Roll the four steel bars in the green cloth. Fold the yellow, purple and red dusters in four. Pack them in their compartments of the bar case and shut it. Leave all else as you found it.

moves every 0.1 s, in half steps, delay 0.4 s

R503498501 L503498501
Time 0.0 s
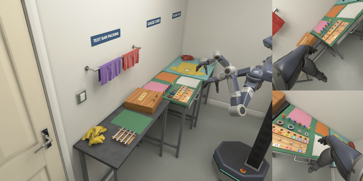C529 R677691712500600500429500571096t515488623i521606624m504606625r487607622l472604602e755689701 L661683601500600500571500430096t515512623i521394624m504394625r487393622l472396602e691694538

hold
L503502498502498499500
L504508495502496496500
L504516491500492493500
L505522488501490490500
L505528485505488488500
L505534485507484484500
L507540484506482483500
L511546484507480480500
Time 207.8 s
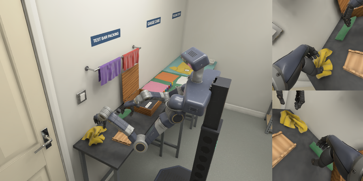C529 R486723564486599504404485523052t515515624i521583626m504582625r487582621l473583609e571709607 L444716520495599509548510413040t515480624i521426625m504426625r487425621l472423610e513716474

R493494492498496501500t501518497i500491499m500496499 L495496484498494501500
R498496497t500503500i500498500m500499500 L499496491
Rt499495501i500502500
R503498501
hold
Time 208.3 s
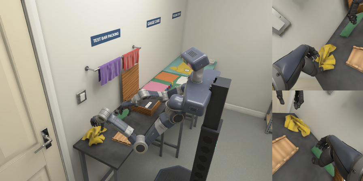C529 R482720560487599503403486518039t515521624i521574625m504576625r487575621l473577609e566705605 L440715512495600508556509418040t515480624i521426625m504426625r487425621l472423610e513715472

Rt500498500
hold
L504498502
hold
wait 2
R497500499499496503500i500499500m500499500
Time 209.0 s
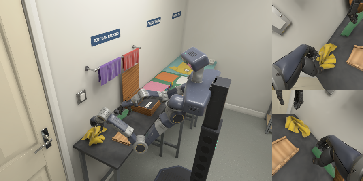C529 R481720560486599502403486517040t515519624i521575625m504575625r487575621l472577609e566705605 L440715511495600507557509418040t515480624i521426625m504426625r487425621l472423610e512715472

R490500499500492507500i500501500m501500500r500499500l500499500
R484502500500488512500t501505499i500499500m500499500
R479504501499484514500t500502500i500498500m500498500r500498500l500498500
R476508498497482515500t501506499i500497500e517506513
R472510496497480518500t500500501r500498500
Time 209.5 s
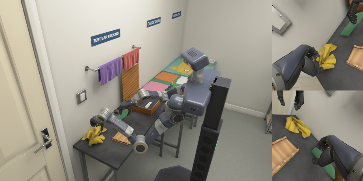C529 R480720560484599501402484514040t515519624i521574625m504574625r487575621l472577609e566706605 L440715511495600507557509418040t515480624i521426625m504426625r487425621l472423610e512715472

R471514494498480520500t500505500i500498500m500499500l500499500
R472516496497480518500t500499500m500499500l500499500
R471520494497478518500t500504499i500498500m500498500r500499500
R471522494498478520500t500499500i500501500m500501500r500499500l500498500
R470524492498480520500t500503500i500499500m500499500r500499500
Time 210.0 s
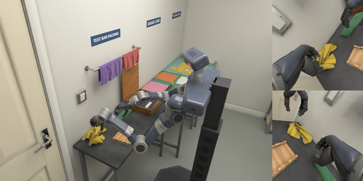C529 R471723558469595496405469498033t515524624i521572625m504572625r487572621l472575609e571708607 L440715512495600507557509418040t515480624i521426625m504426625r487425621l472423610e512715472

R470526492497480518500t500498500m500498500r500498500l500498500
R472528491497480518500t500504500i500497500m500498500
R470528492497480518500t500499500i500498500m500498500l500499500
R471530489497478518500t500505500r500499500
R471530489497480518500t500498500l500499500
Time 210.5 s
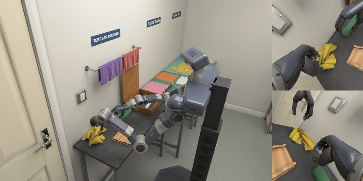C529 R463728556457589488412455482030t515526624i521571625m504571625r487571621l472573609e573710608 L440715512495600507557509418040t515480624i521426625m504426625r487425621l472423610e512715472

R470532492497486515500t500502500i500499500
R469532490497492511500t500497500i500500501
R471532489499496505500 L503498501
R476532486
R481528488
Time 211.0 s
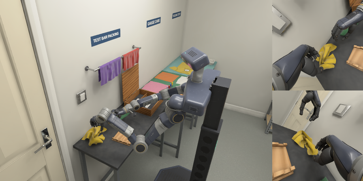C529 R454737553446581476426441468026t515527624i521568625m504569625r487569621l472571609e569703612 L440715512495600507557509418040t515480624i521426625m504426625r487425621l472423610e512715472

R488524491
R495512496
hold
hold
hold
